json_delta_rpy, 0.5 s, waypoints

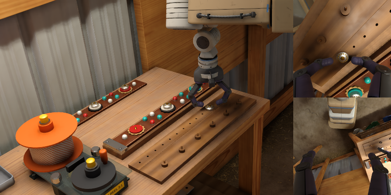R 284 16 303, 0 0 -100, 0 100 0, 126, tips 0 -74 146, 0 74 147. L 377 341 24, -1 0 -100, 34 94 0, 38, tips 0 28 130, 0 -27 131. Base. Camera -618 887 717, 83 -28 -49, -37 -92 -11

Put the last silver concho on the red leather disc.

{"right": {"position": {"x": 0.0, "y": 0.0, "z": 0.1}}, "left": {"position": {"x": -0.6, "y": -0.2, "z": -14.1}, "rotation": {"roll": 0.0, "pitch": -0.1, "yaw": 0.0}, "grip": 0.22, "thumb": {"thumb_x": 0.0, "thumb_y": -1.4, "thumb_z": 0.1}, "index": {"index_x": 0.0, "index_y": 8.1, "index_z": 0.0}}}
